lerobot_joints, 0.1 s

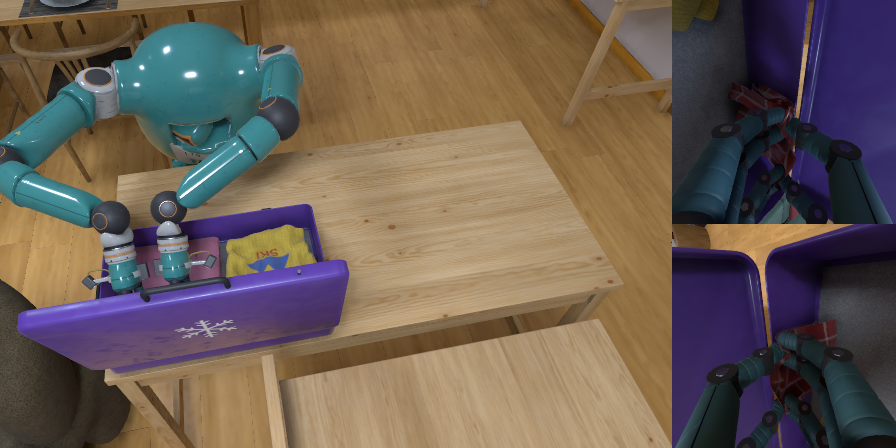R joints 116 64 -76 95 -124 64 66, 723 -165 114, 72 4 -70, -70 0 -72, 0, tips 0 -6 143, 12 2 145, -12 2 147. L joints 139 28 -103 70 -111 57 84, 722 -76 117, 72 -6 -69, 69 0 72, 0, tips 0 9 146, 12 -7 147, -12 -5 147. Torso joints 328. Base. Camera 1285 121 1097, -60 14 -79, 21 98 1
{"right_j1.pos": 115.7, "right_j2.pos": 64.3, "right_j3.pos": -76.2, "right_j4.pos": 95.3, "right_j5.pos": -123.9, "right_j6.pos": 63.7, "right_j7.pos": 66.2, "right_grip.pos": 0, "right_thumb_x.pos": 0.0, "right_thumb_y.pos": -6.2, "right_thumb_z.pos": 143.4, "right_index_x.pos": 11.5, "right_index_y.pos": 2.3, "right_index_z.pos": 145.3, "right_middle_x.pos": -11.5, "right_middle_y.pos": 2.2, "right_middle_z.pos": 146.6, "left_j1.pos": 139.0, "left_j2.pos": 27.6, "left_j3.pos": -103.1, "left_j4.pos": 70.1, "left_j5.pos": -111.1, "left_j6.pos": 57.5, "left_j7.pos": 84.3, "left_grip.pos": 0, "left_thumb_x.pos": 0.0, "left_thumb_y.pos": 9.5, "left_thumb_z.pos": 145.8, "left_index_x.pos": 11.5, "left_index_y.pos": -6.8, "left_index_z.pos": 147.1, "left_middle_x.pos": -11.5, "left_middle_y.pos": -5.4, "left_middle_z.pos": 147.4, "t1.pos": 327.6, "forward.pos": 0.0, "left.pos": 0.0, "turn_left.pos": 0.0}

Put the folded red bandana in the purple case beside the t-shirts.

{"right_j1.pos": 114.7, "right_j2.pos": 65.0, "right_j3.pos": -76.2, "right_j4.pos": 97.3, "right_j5.pos": -124.0, "right_j6.pos": 64.2, "right_j7.pos": 67.4, "right_grip.pos": 0, "right_thumb_x.pos": 0.0, "right_thumb_y.pos": 21.0, "right_thumb_z.pos": 125.3, "right_index_x.pos": 11.5, "right_index_y.pos": -19.3, "right_index_z.pos": 132.2, "right_middle_x.pos": -11.5, "right_middle_y.pos": -22.7, "right_middle_z.pos": 131.2, "left_j1.pos": 138.7, "left_j2.pos": 28.2, "left_j3.pos": -103.2, "left_j4.pos": 72.5, "left_j5.pos": -111.4, "left_j6.pos": 58.0, "left_j7.pos": 86.0, "left_grip.pos": 0, "left_thumb_x.pos": 0.0, "left_thumb_y.pos": -23.2, "left_thumb_z.pos": 124.2, "left_index_x.pos": 11.5, "left_index_y.pos": 19.2, "left_index_z.pos": 132.2, "left_middle_x.pos": -11.5, "left_middle_y.pos": 21.4, "left_middle_z.pos": 131.8, "t1.pos": 327.6, "forward.pos": 0.0, "left.pos": 0.0, "turn_left.pos": 0.0}
